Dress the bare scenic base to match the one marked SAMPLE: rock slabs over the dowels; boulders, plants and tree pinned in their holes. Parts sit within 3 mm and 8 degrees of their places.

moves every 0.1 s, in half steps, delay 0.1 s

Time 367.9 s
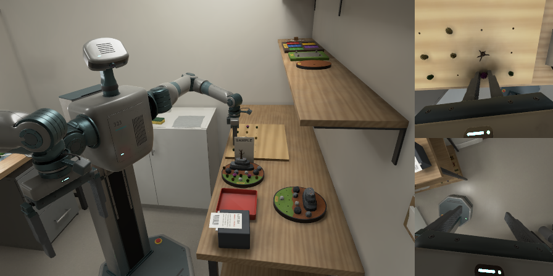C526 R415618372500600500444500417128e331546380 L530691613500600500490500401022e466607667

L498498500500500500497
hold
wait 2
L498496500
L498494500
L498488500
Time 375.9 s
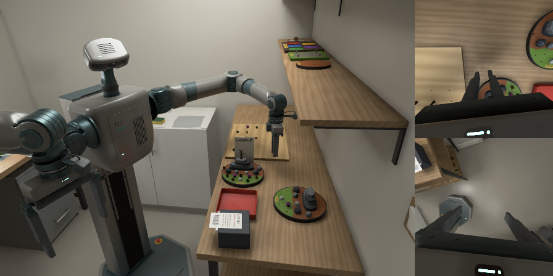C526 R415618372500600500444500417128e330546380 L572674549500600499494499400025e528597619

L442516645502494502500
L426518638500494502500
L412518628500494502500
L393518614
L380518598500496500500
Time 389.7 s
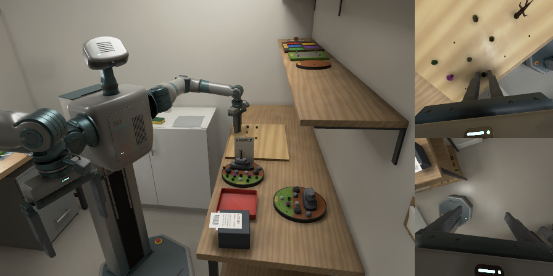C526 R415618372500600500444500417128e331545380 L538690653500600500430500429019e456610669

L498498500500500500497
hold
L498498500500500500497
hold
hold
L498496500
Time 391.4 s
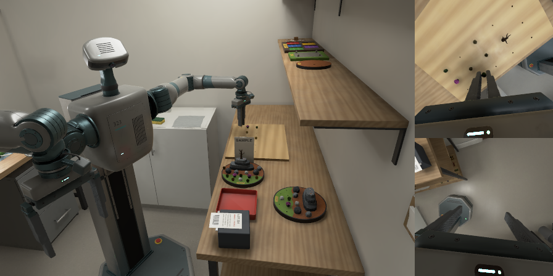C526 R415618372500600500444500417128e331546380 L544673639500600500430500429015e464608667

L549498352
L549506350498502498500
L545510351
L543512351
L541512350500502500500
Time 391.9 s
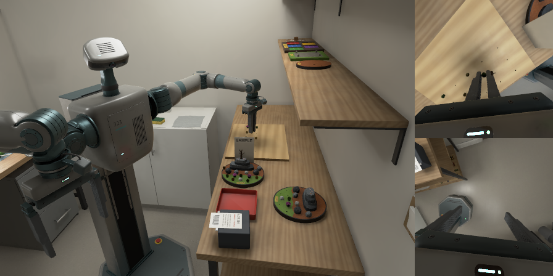C526 R415618372500600500444500417128e331546380 L556672608500600500429500429015e487603658

L539512348
L536512347498504500500
Re500500500 L534510347e604484403
L532510347
L530510348500502498500
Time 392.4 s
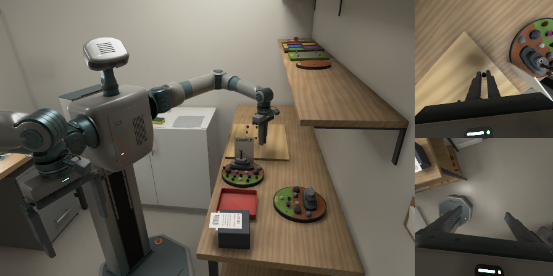C526 R415618372500600500444500417128e331546380 L564675575499600500428500431015e511599641

L526510347
L524512345500502498500
L522512345e574492374
L518512346
L516512346498502498500
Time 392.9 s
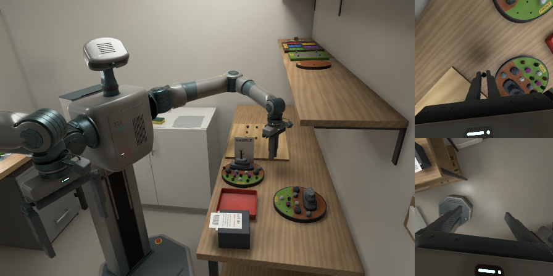C526 R415618372500600500444500417128e330546380 L571678543500600501427500431015e530597616

L514512347
L511516351
L508516360e535508363
L506520379
L504520402
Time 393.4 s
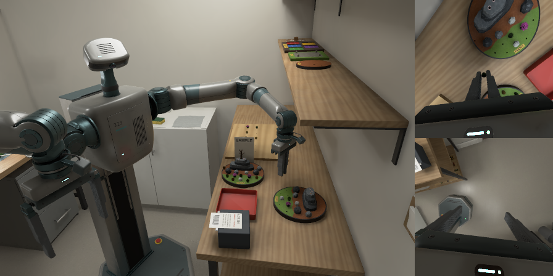C526 R415618372500600500444500417128e330546380 L574682510500600500427500432015e541598587

L502520433
L500518457
hold
hold
L500500498500502500500
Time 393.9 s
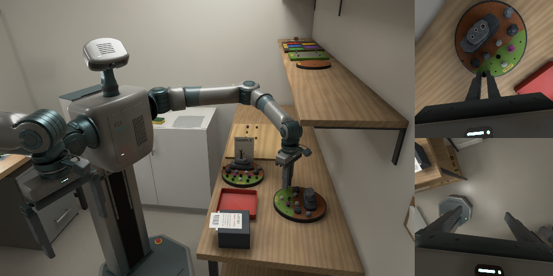C526 R415618372500600500444500417128e330546380 L575686496500600500427500432015e543600573

hold
hold
L498498502
hold
L499498504
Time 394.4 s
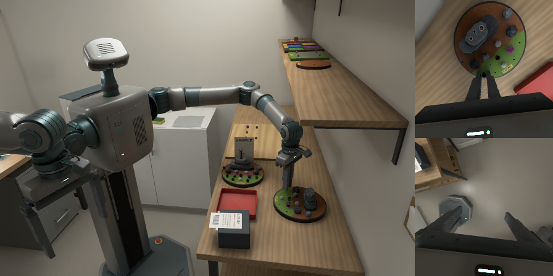C526 R415618372500600500444500417128e330546380 L575686495500600500426500433015e543600572

L499498506
hold
hold
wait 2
L498500502
L500502502
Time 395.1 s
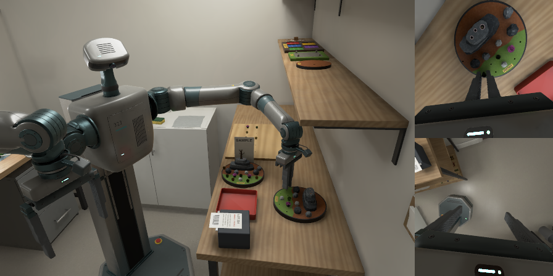C526 R415618372500600500444500417128e330546380 L575686496500600500426500433015e543600573

L500506502
L500508500
L498510500
L498510502
L498512502
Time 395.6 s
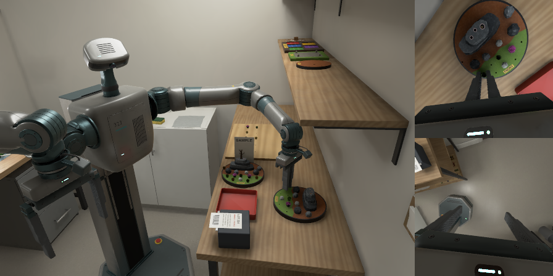C526 R415618372500600500444500417128e330546380 L575688496500600500426500433015e543601573

L498510502
hold
L498502502
hold
hold
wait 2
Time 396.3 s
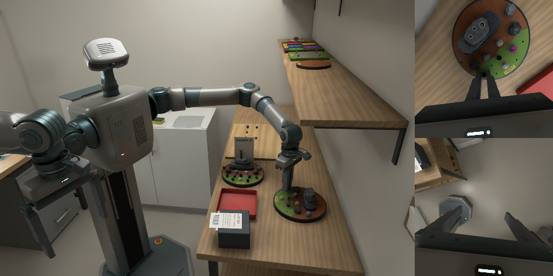C526 R415618372500600500444500417128e330546380 L575689496500600500426500433015e543602573

L500500500
hold
hold
hold
L498500502500500500505
hold
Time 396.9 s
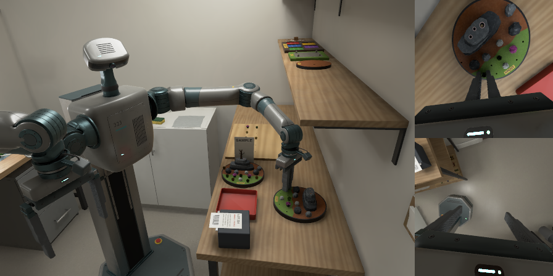C526 R415618372500600500444500417128e330546380 L575689496500600500426500433018e543602572

hold
hold
L498490502
L500476502
L499454506
L497434519e497464519
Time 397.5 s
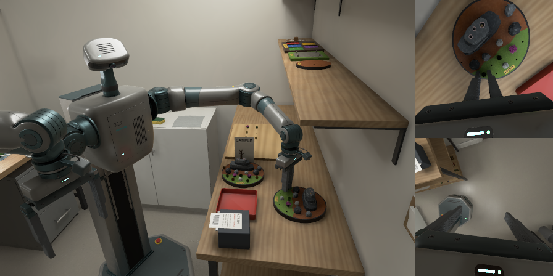C526 R415618372500600500444500417128e330546380 L575689496500600500426500433020e543602572

L495430548500502500500
L490440585500506500500
L488462622500512500500
L487484647500516500500
L487498657500520500500e459500640
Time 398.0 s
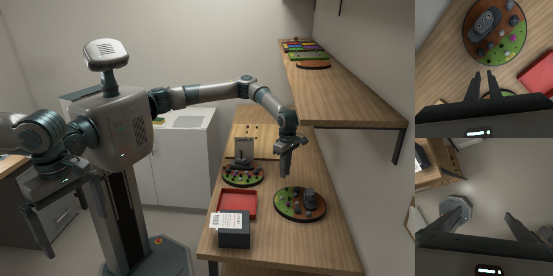C526 R415618371500600500444500417128e330546380 L574677507500600500424501435020e541596585

L486506661500524502500e452504635
L484508662500528502503e445506630
L484508664500530502500e437510628
L484508664500530500500
L484508664500530500500
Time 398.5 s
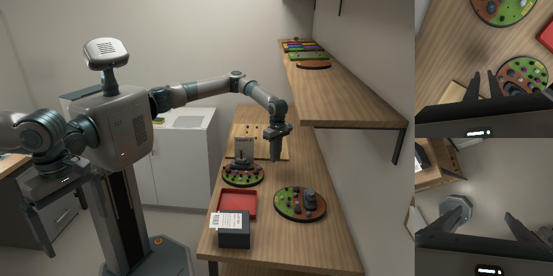C526 R415618372500600500444500417128e330546380 L571677541500600500414500450023e530597615

L482508664500532500500
L484508664502532502500
L484508662502532500503
L484508662502530500500
L484508664502528500500
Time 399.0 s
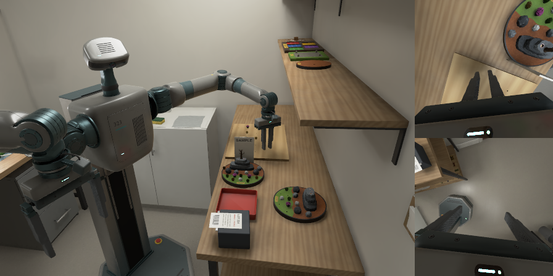C526 R415618372500600500444500417128e330546380 L568679576500600499404500471026e512600639

L484506664502526500500
L483508660500524500500e417512558
L485508656500520500500e422512551
L486512639500516500500e432512541
L488514618502510500500e447510530
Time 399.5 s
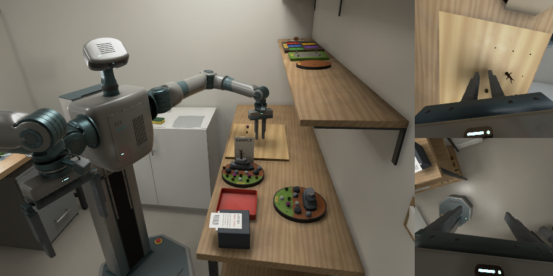C526 R415618372500600500444500417128e331546380 L565682610500600499401500489026e493602655

L490518589502506500500
L493520560
L494518534
hold
hold
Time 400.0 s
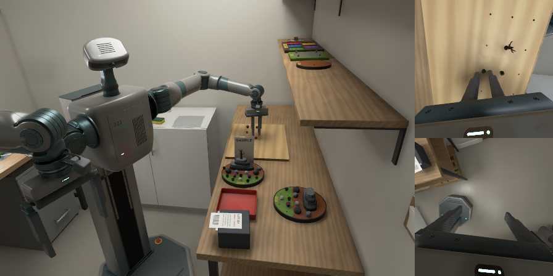C526 R415618372500600500444500417128e331546380 L564686628500600499400500494026e485603659

hold
L498498500
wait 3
L498496498
L497496496
hold
hold
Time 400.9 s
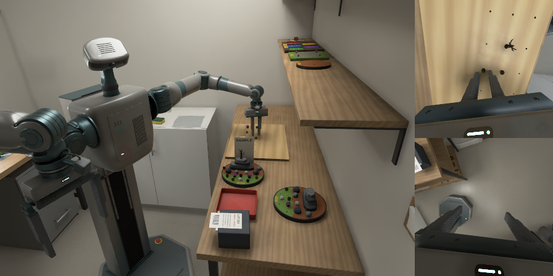C526 R415618372500600500444500417128e331546380 L563686629500600500400500494026e485603659

hold
L499504496
L499512494500500500497
L499518492
L499518492
L499514492
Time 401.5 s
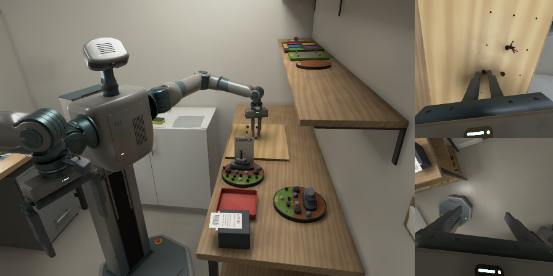C526 R415618372500600500444500417128e331546380 L564688628500600500400500494023e486603659

L499510494
hold
L498502498500500500497
L498500500500500500496
L498498500500500500497
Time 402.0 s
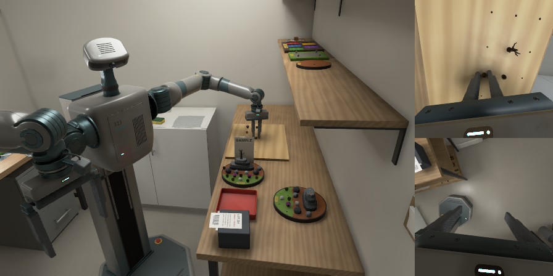C526 R415618372500600500444500417128e331546380 L564691627500600500400500494020e487603658

hold
L498498500500500500497
hold
hold
L496494501
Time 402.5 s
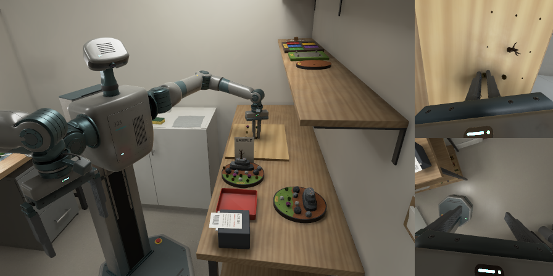C526 R415618372500600500444500417128e331546380 L564691627500600500400500494015e487603658

L496490501500500498497
L498484500500500498496
L497478496500500500508
L499468484
L502460465
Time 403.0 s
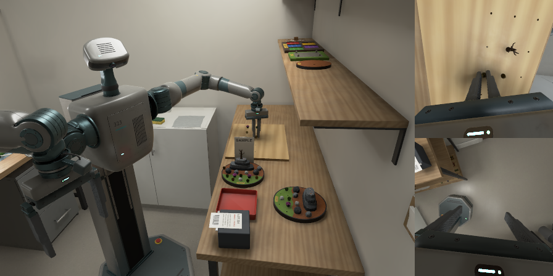C526 R415618372500600500444500417128e331546380 L564688627500600500400500494015e487603659

L503458432
L508462401
L508472372
L510478358
L508486350
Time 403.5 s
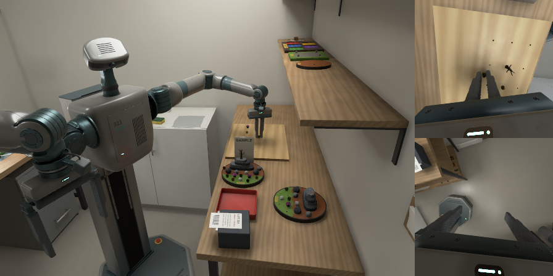C526 R415618372500600500444500417128e331546380 L565681609500600500400500494015e493602655

L508490348
L506494348498502500500
Re502498500 L504496349e585486421
L504496347498504498500
L504494347
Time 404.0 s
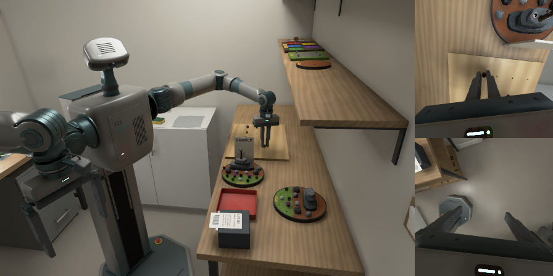C526 R415618372500600500444500417128e331546380 L567680576499600500400499495015e510600641

L502494347
L500496347500502500500
L500496347e574490386
L500496347500502500500e570488377
L498496348
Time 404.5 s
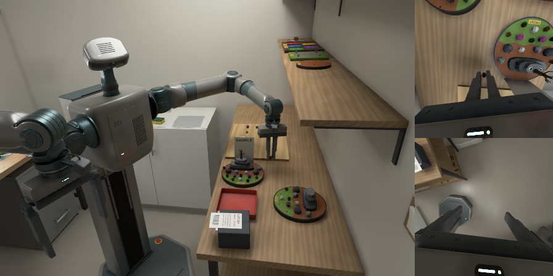C526 R415618372500600500444500417128e330546380 L568679544500600501400500497015e527598620

L496496348498504500500
L494498349
L494502350
L493506357e534502367
L493512367500502498500e526500369
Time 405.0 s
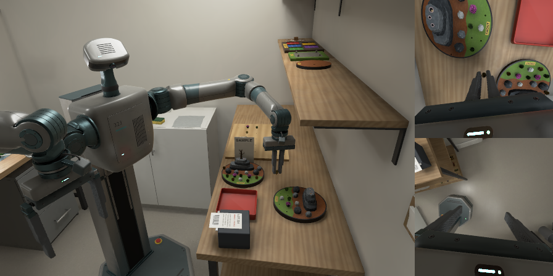C526 R415618372500600500444500417128e330546380 L568679511499600500400499498015e539597593

L493520387e518508389
L493524410e510516413
L495526442e505520442
L496526468e503516463
L498518488
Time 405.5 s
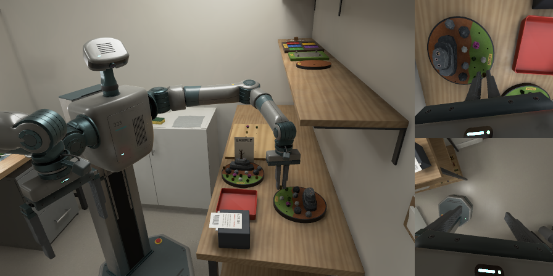C526 R415618371500600500444500417128e330546380 L567684491500600501400500499015e543599571

hold
hold
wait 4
L501498504
hold
hold
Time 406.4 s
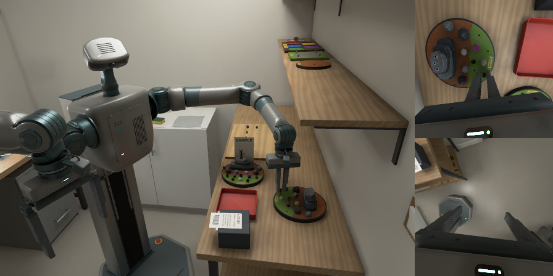C526 R415618372500600500444500417128e330546380 L567686490500600500400500499015e543600569

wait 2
L498500502
L499502504
L501504504
L500508502
L500510502
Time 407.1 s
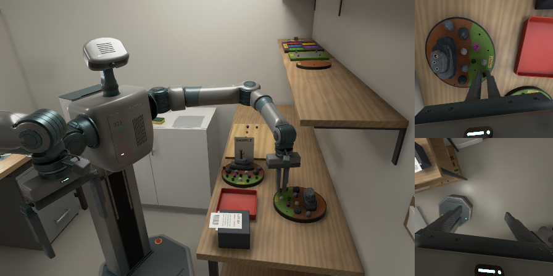C526 R415618372500600500444500417128e330546380 L567687490500600500400500499015e543600570

L498512500
L498512502
L498510502
L498506502
hold
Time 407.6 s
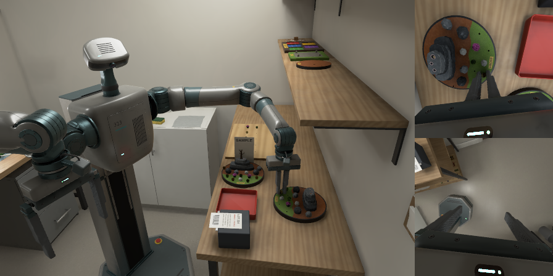C526 R415618372500600500444500417128e330546380 L567689490500600500400500499015e543601569

L498500502
hold
hold
L498498502500500500510
L498498502500500500505
hold
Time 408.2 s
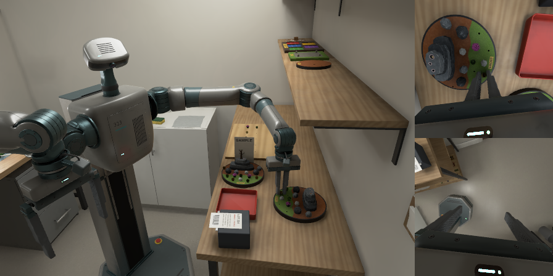C526 R415618372500600500444500417128e330546380 L567690490500600500400500499025e543602569

hold
L500490502
L500478502
L500460508
L500444520
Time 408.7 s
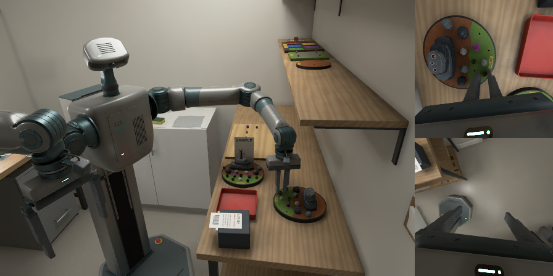C526 R415618372500600500444500417128e330546380 L567688490500600500400500499020e543601569

L501440549500498500500
L504444585
L502458620500494500500e484478607
L504472642498492500500e473484629
L503486654500490500500e466490633
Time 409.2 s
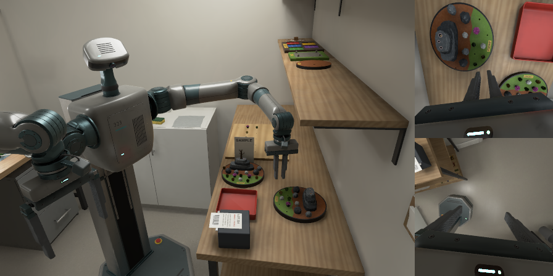C526 R415618372500600500444500417128e330546380 L568677505501600500400501497020e542596582

L501496658500488502500
L499500657500484502500
L499502657500482502500
L497504657500480500503
L497504657502478500500
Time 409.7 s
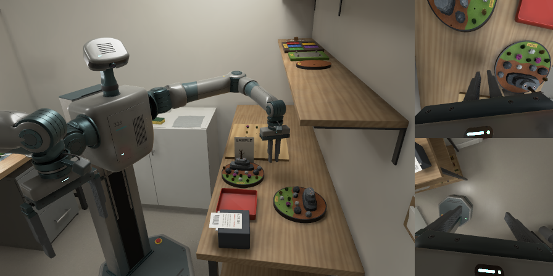C526 R415618372500600500444500417128e330546380 L568676538500600499401500487022e532596611

L495504658502476500500
L493504656502476500500
L491504658500478500503
L489506657500478500500
L489504657500476502500
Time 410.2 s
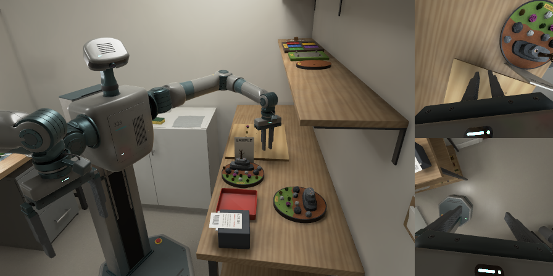C526 R415618372500600500444500417128e330546380 L567678571500600499405500470026e516599635

L488504655502476502500
L487504655502476500504
L485504656502476500500
Re502498500 L483504656502476500500e417516556
L483504656500478500500
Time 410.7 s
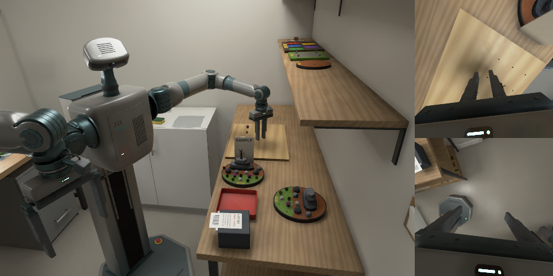C526 R415618372500600500444500417128e331546380 L565679604500600500411500454030e498601652

L480504654500478500500
L478506655500480500500
L476504655502482500500
L476504655502486500500e444510525
L476506651502488500500e449508522
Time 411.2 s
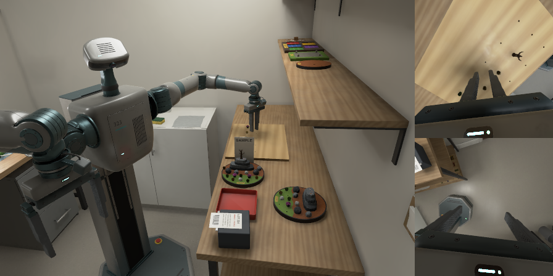C526 R415618372500600500444500417128e331546380 L561680637500600499419499441030e481604661

L474510645502490500500e456512516
L476512631
L480512610502496500500
L483514583
L488516555
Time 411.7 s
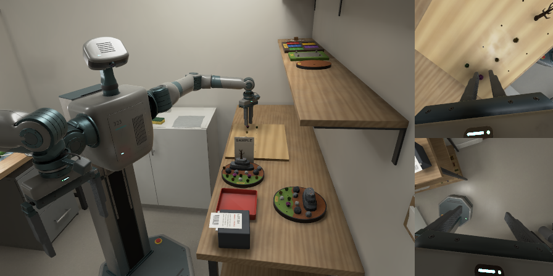C526 R415618372500600500444500417128e331545380 L557683665500600499423499437030e473606665

L492512532
L495506515
hold
hold
hold
hold
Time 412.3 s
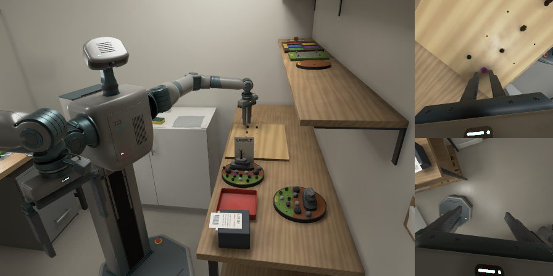C526 R415618372500600500444500417128e331545380 L556685671500600500423500437030e472606665

hold
L498498498
L497498496
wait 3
L499504496
L501512494500500498497
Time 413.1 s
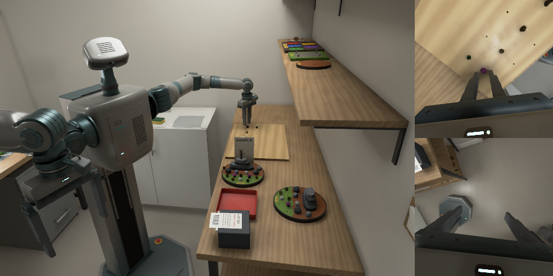C526 R415618372500600500444500417128e331545380 L556685671500600500423500437030e472606665

L503518493
L503520493
L503518493
L501514496
hold
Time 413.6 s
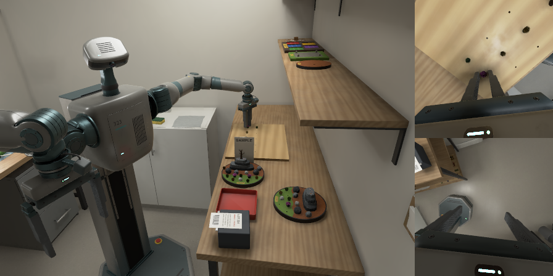C526 R415618372500600500444500417128e331545380 L556690669500600500423500437027e473606665

L500502498500500500497
L498498498500500500496
L498498498500500500497
hold
L498498498500500500497
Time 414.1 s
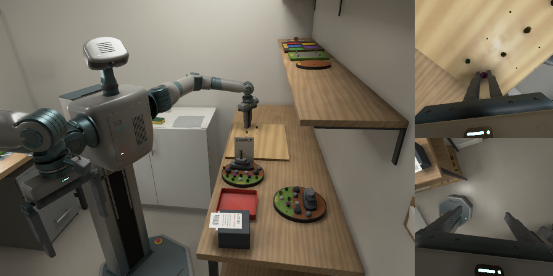C526 R415618372500600500444500417128e331545380 L557691669500600500423500437021e473606664

hold
hold
L498494500
L498490500
L498484500
L497478496
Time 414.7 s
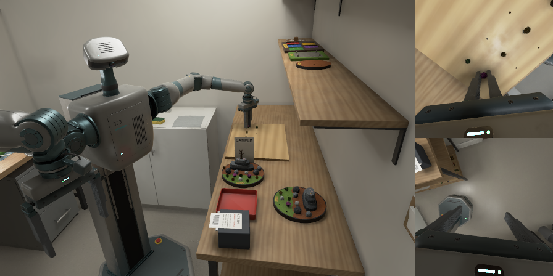C526 R415618372500600500444500417128e331545380 L557690669500600500423500437019e473606664

L501466484
L502458465
L507456429e508498499
L511460394e515498495
L515468365e528500489
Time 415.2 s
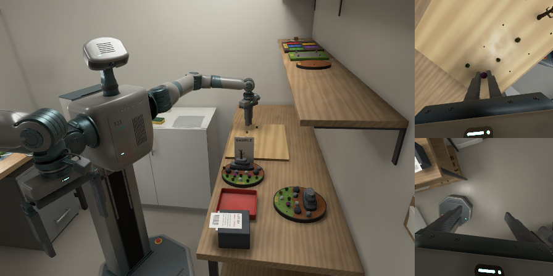C526 R415618372500600500444500417128e331546380 L558683662500600500423500437019e473605665

L517476350
L517484344
L515490342
L515492341
L515492341498502500500
